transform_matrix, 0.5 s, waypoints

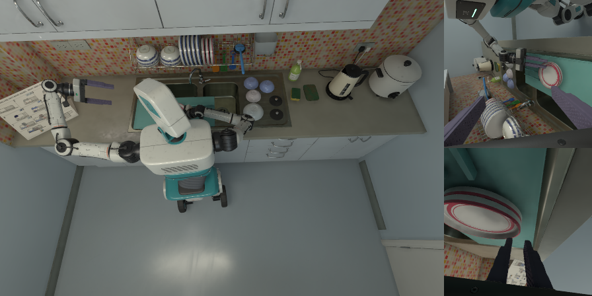R 410 95 68, 22 79 -58, -96 26 0, 23. L 402 362 398, 8 -86 -50, -5 50 -86, 128. Base. Camera -392 -174 1350, 39 -3 -92, -12 -99 -2
right matrix: -0.152 -0.964 0.217 0.410 -0.556 0.265 0.788 0.095 -0.817 -0.001 -0.576 0.068; gripper: 0.023
left matrix: -0.996 -0.046 0.077 0.402 -0.090 0.502 -0.860 0.362 0.001 -0.864 -0.504 0.398; gripper: 0.128
base: 0.000 0.000 0.000

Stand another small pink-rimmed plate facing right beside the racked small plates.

right matrix: -0.152 -0.964 0.218 0.412 -0.556 0.266 0.787 0.103 -0.817 -0.002 -0.577 0.043; gripper: 0.022
left matrix: -0.996 -0.045 0.080 0.402 -0.092 0.502 -0.860 0.362 -0.002 -0.864 -0.504 0.398
base: 0.000 0.000 -0.001
